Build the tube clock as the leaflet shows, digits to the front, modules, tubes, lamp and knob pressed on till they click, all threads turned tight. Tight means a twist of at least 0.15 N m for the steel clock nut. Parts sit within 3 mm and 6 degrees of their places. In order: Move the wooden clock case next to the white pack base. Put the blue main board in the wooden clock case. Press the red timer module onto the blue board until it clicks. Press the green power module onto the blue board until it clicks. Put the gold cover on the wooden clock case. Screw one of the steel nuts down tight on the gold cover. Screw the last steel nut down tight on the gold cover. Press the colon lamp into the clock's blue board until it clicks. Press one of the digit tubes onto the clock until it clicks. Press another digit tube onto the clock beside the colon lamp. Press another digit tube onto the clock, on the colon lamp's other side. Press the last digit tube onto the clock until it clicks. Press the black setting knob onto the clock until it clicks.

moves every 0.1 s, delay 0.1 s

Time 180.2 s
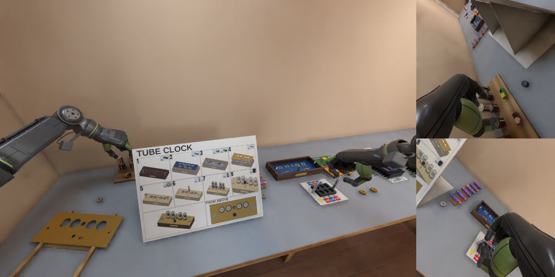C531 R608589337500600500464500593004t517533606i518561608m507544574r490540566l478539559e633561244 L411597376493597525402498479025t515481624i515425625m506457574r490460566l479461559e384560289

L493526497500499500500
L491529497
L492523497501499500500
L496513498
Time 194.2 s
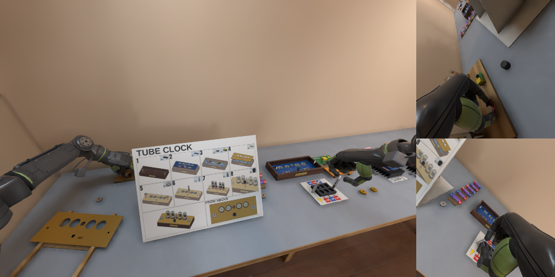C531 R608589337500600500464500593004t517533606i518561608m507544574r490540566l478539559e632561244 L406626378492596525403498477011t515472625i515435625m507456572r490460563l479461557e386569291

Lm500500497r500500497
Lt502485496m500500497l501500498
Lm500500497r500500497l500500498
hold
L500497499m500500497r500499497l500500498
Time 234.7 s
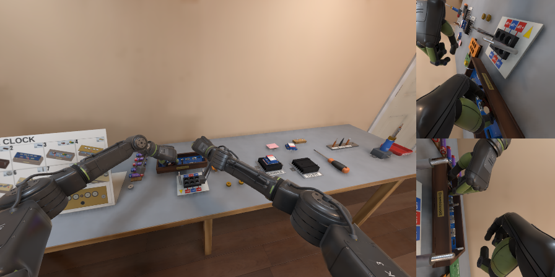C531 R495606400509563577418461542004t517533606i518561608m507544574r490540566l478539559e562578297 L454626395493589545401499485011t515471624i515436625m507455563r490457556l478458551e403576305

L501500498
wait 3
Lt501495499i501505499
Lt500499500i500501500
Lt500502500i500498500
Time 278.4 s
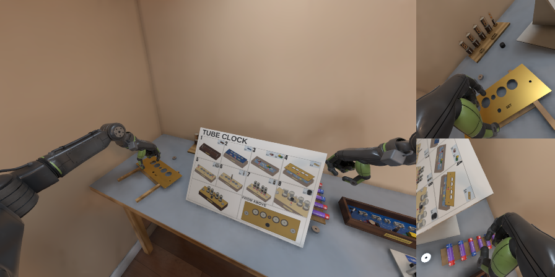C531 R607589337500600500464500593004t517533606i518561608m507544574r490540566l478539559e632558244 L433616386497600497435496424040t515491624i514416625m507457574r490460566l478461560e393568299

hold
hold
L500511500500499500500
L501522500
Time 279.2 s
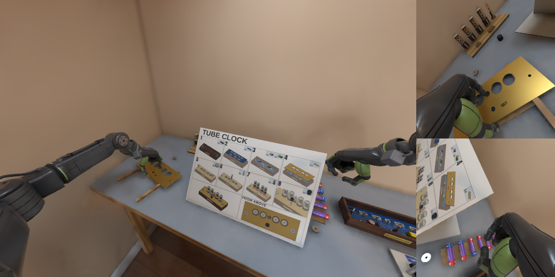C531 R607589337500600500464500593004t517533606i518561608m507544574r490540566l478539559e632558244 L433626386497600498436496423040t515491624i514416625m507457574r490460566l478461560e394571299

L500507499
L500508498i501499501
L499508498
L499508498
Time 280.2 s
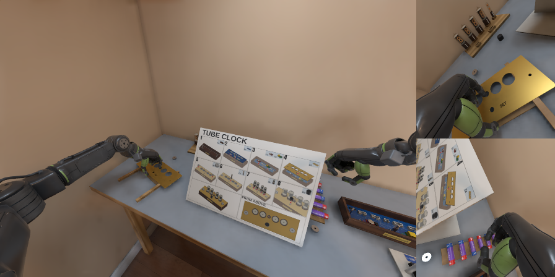C531 R607589338500600500464500593004t517533606i518561608m507544574r490540566l478539559e632559245 L434627388498600500436499423035t515488624i514419625m507457574r490460566l478461560e394573300

Lt500499500i501503500l501500499
L497510495t500494500i502508500m500500498r500500498l501499498
Li502509500m500500497r500500497l501500497
Lt500495500m500500497l501500497
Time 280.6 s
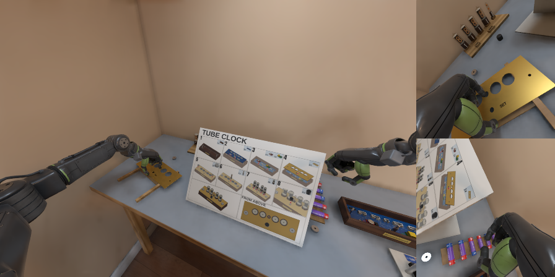C531 R607589338500600500464500593004t517533606i518561608m507544574r490540566l478539559e632559245 L434627387498600499436498424030t515483624i514419625m507457573r490460565l479461559e394573300

L498506497t500495500i501509500m500500497r500500497l500500497
L498501497498500502500t500495499m500500497r500500497
L498496497m500500497l500500498
L498492498t500496499m500500497r500500497l501499498
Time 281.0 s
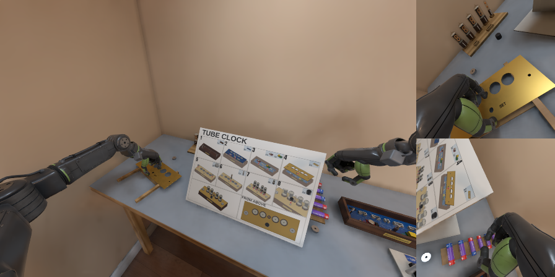C531 R607589337500600500464500593004t517533606i518561608m507544574r490540566l478539559e632558244 L434627386497600497436496424025t515480624i515424625m507457569r490460561l479461555e395573300

L499489498t500499500i500502500m500500497r500499498l500499498
L500490499t499506501i499494500m500500506r500499505l500500505
L500495499r500500507
hold
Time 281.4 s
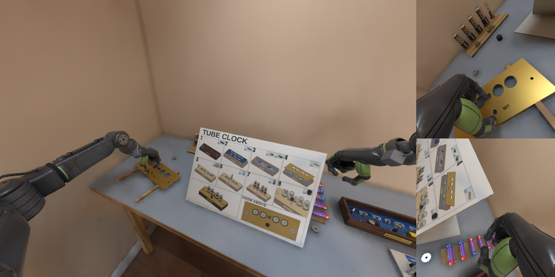C531 R607589337500600500464500593004t517533606i518561608m507544574r490540566l478539559e632558244 L433624386496600496436495424023t515480624i515427625m507457570r490460562l479461556e395571300

Lt500502500r500500502
Lt500505500i500495500
L499499496t500507500i500492500
L499500493501500499500
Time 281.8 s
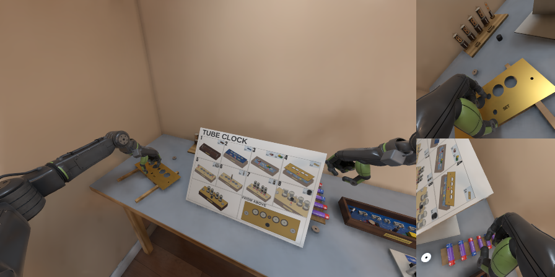C531 R607589337500600500464500593004t517533606i518561608m507544574r490540566l478539559e632558244 L433624386496600496436495424031t515485624i515422625m507457574r490460566l479461559e395571300

hold
L499500498501500500500
L500501499
L500502499
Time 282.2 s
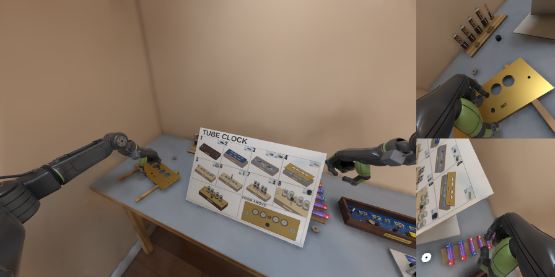C531 R607589337500600500464500593004t517533606i518561608m507544574r490540566l478539559e632558244 L433625384497600497436496424039t514490624i515416625m507457574r490460566l479461559e393571298

L500502499
L500501499
hold
hold
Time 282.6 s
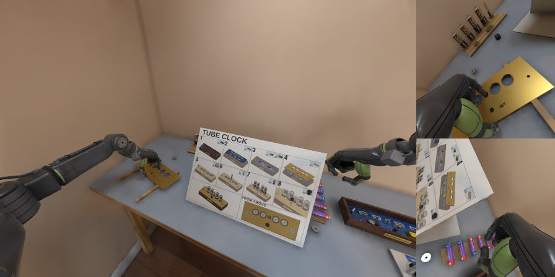C531 R607589337500600500464500593004t517533606i518561608m507544574r490540566l478539559e632558244 L433626384497600497436496424039t514490624i515416625m507457574r490460566l479461559e393572298

hold
L500501499
L500503499
L500503500
L500503500
L500503499
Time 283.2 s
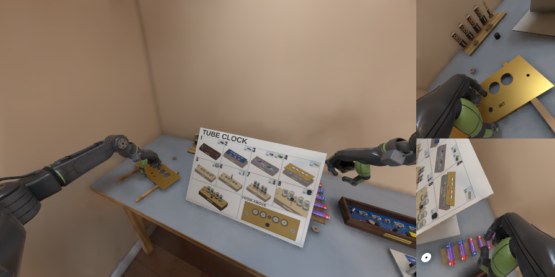C531 R607589337500600500464500593004t517533606i518561608m507544574r490540566l478539559e632558244 L433627384497600497436496424039t514490624i515416625m507457574r490460566l479461559e393572298

L500503499
L500503499
L500503499
L500502499
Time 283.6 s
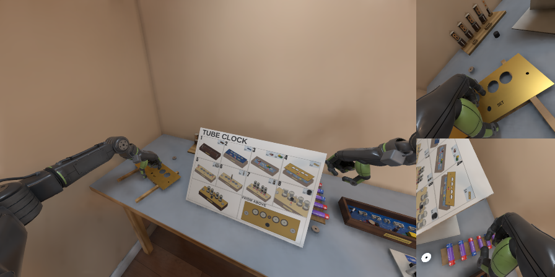C531 R607589337500600500464500593004t517533606i518561608m507544574r490540566l478539559e632558244 L433629385497600497436496424039t514490624i515416625m507457574r490460566l479461559e393573298

hold
Li501499501
hold
Lt501494500i501500500
Lt501495500i500498500
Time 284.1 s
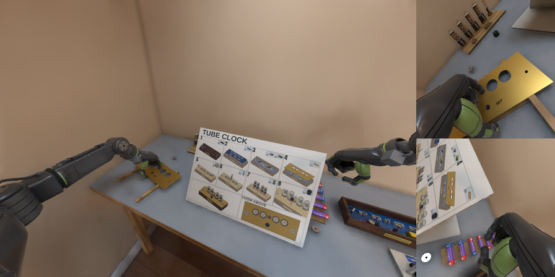C531 R607589337500600500464500593004t517533606i518561608m507544574r490540566l478539559e632558244 L433630384497600497436496424040t515490624i515415626m507457574r490460566l479461559e393573298

Lt500496500
Lt500501500i499500500
Lt500497500i500506500m500500499r500500499l500500499
Lt500495500i500509500m500500497r500500497l500500497
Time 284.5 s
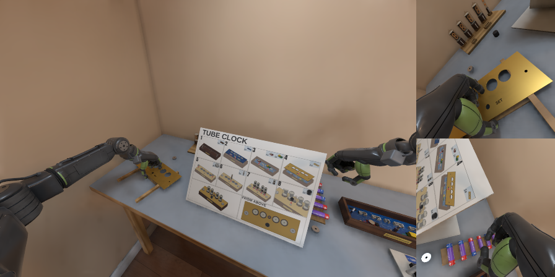C531 R607589337500600500464500593004t517533606i518561608m507544574r490540566l478539559e632558244 L433630384497600497436496424036t515486624i515414626m507457574r490460566l479461559e393573298

Ll501500497
Lt500493499i500507499m500500497r500500497
Lm500500497r500500497l501499498
Lt501492499i501507499m500500497l500500498
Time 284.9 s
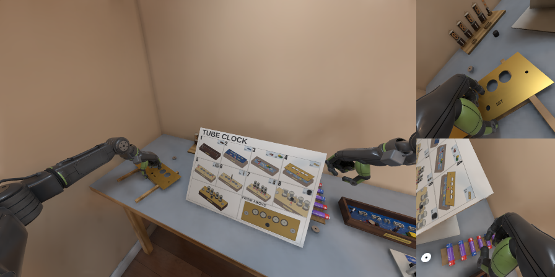C531 R607589337500600500464500593004t517533606i518561608m507544574r490540566l478539559e632558244 L433630384497600497436496424033t515485625i515418626m507457571r490460563l479461557e393573298

Lm500500497r500500497l500500498
Lm500500497r500500497l500500498
hold
L500498499t500493499m500499498r500499498l500499498
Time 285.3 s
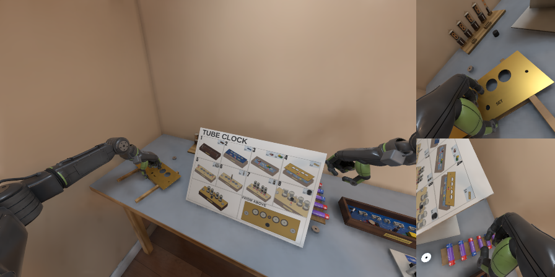C531 R607589337500600500464500593004t517533606i518561608m507544574r490540566l478539559e632558244 L433630384497600497436496424031t515484624i515419625m507457567r490460560l479460554e393573298

L500495499
L500492499
L500490499i500506500m500500499r499499499
L500491499
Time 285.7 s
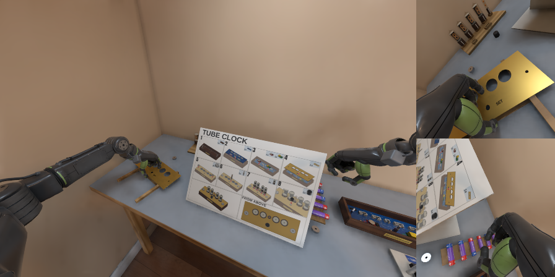C531 R607589337500600500464500593004t517533606i518561608m507544574r490540566l478539559e632558244 L433628384497600497436496424032t515484624i515419625m507456565r490459558l479459552e393573298

L500494499
hold
hold
L500482500
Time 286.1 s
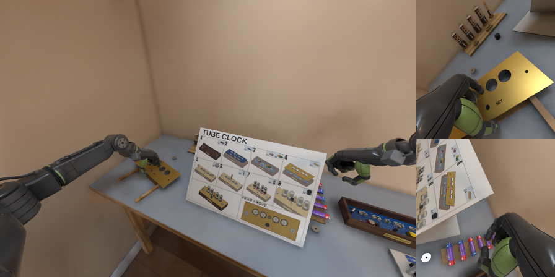C531 R607589337500600500464500593004t517533606i518561608m507544574r490540566l478539559e632558244 L433626384497600497436496424032t515484624i515419625m507456565r490458557l478459552e393572298

L500464500500499500500e498485501
L501452499500497500500
L500449498499496500500
L500446499500495500500
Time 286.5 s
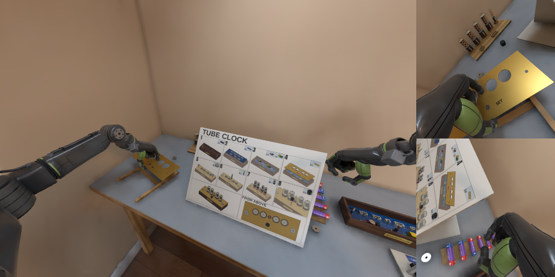C531 R607588337500600500464501593004t517533606i518561608m507544574r490540566l478539559e632558244 L433613384497600497437496422032t515484624i515419625m507456565r490458557l478459552e392567298

L500447499500495500500
L502447499499495500500
L505447497499495500500e507480506
L511449493500494500500e506480505
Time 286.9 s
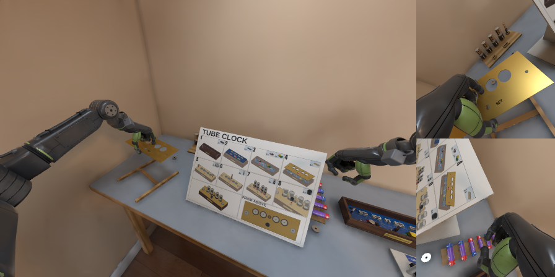C531 R607588337500600500464500593004t517533606i518561608m507544574r490540566l478539559e632558244 L433591384497600496443495418032t515484624i515419625m507456565r490458557l478459552e393560300

L518452488500493500500e507481506
L526458483499493500500e508483506
L532463480499492500500e509483506
L536468478499491500500
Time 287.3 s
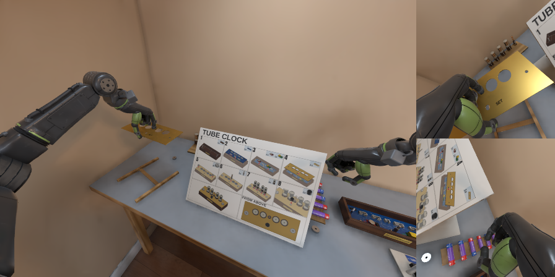C531 R607588337500600500464500593004t517533606i518561608m507544574r490540566l478539559e632558244 L441570380498600495452495412032t515484624i515419625m507456565r490458557l478459552e396551302

L537470479500491500500
L540472481500492500500
L543475485499492500500
L547478490499491500500
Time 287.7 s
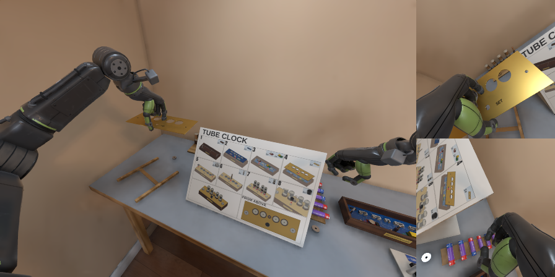C531 R607588337500600500464500593004t517533606i518561608m507544574r490540566l478539559e632558244 L457557372498600495464494407032t515484624i515419625m507456565r490458557l478459552e402544306

L548482494499491499500e535480516
L549487499499491499500e539481515
L550490504499491500500e545484515
L550494508500491500500e548486513
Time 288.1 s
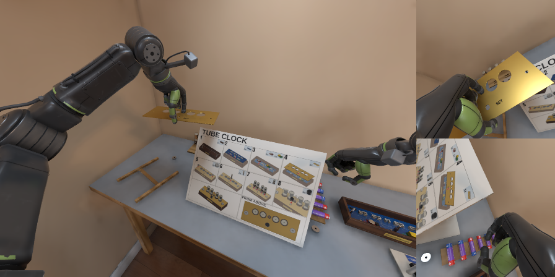C531 R607588337500600500464500593004t517533606i518561608m507544574r490540566l478539559e632558244 L479550369500600493477493403032t515484624i515419625m507456565r490458557l478459552e417536313

L549496510500492500500
L548497511500492500500
L546498511500492499500
L538498509500494499500
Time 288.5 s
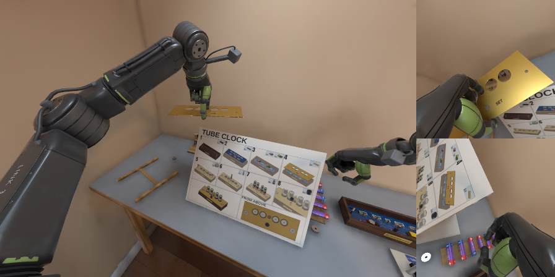C531 R607589337500600500464500593004t517533606i518561608m507544574r490540566l478539559e632558244 L501548374500600492490492401032t515484624i515419625m507456565r490458557l478459552e439531317

L528498506500495500500
L514498503
hold
L497498499501500499500
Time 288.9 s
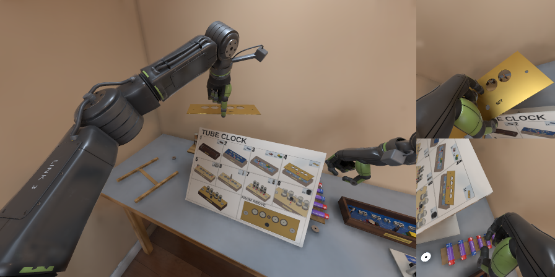C531 R606589337500600500464500593004t517533606i518561608m507544574r490540566l478539559e631558244 L514548377501600491498491400032t515484624i515419625m507456565r490458557l478459552e455529317

hold
hold
hold
B500495495
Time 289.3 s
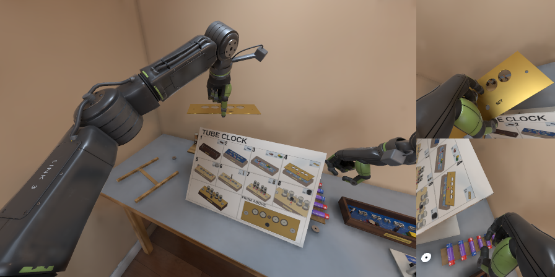C531 R606588337500600500464500593004t517533606i518561608m507544574r490540566l478539559e632558244 L514548377502600492498492400032t515484624i515419625m507456565r490458557l478459552e454529317

B500485487
B499475478
B499466470
B499457463
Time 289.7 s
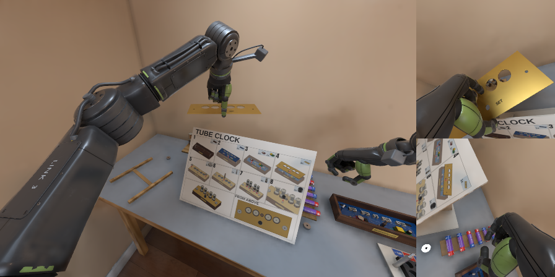C531 R607588337501600499464501593004t517533606i518561608m507544574r490540566l478539559e634558243 L514548377502600492498492400032t515484624i515419625m507456565r490458557l478459552e456529316

B498451458
B497447454
B497444451
B498443449
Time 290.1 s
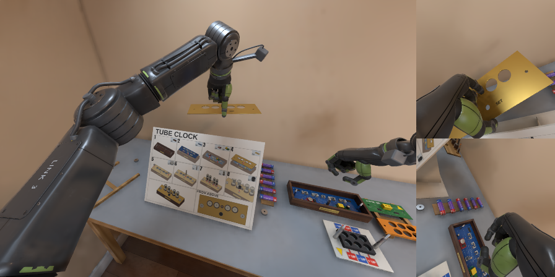C531 R607589337500600499464501593004t517533606i518561608m507544574r490540566l478539559e632558243 L514548377502600492497492400032t515484624i515419625m507456565r490458557l478459552e454529316

B498445451
B497447453
B497452458
B498459463
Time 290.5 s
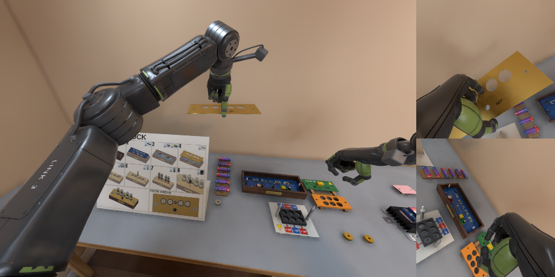C531 R606589337500600500464500593004t517533606i518561608m507544574r490540566l478539559e631558243 L514548377501600492498492400032t515484624i515419625m507456565r490458557l478459552e453529317

L496499499 B499467471
B500476479
B500486487
hold
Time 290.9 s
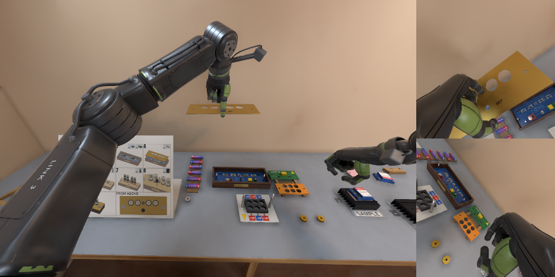C531 R605589337500600500464500593004t517533606i518561608m507544574r490540566l478539559e630558245 L513548378501600492498492400032t515484624i515419625m507456565r490458557l478459552e452529318

hold
hold
hold
hold
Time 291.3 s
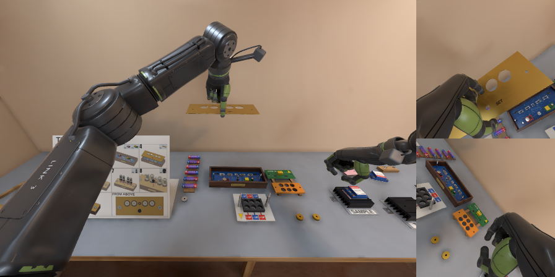C531 R606588337500600500464500593004t517533606i518561608m507544574r490540566l478539559e632558244 L513548378502600492498492400032t515484624i515419625m507456565r490458557l478459552e454529317

hold
hold
hold
hold
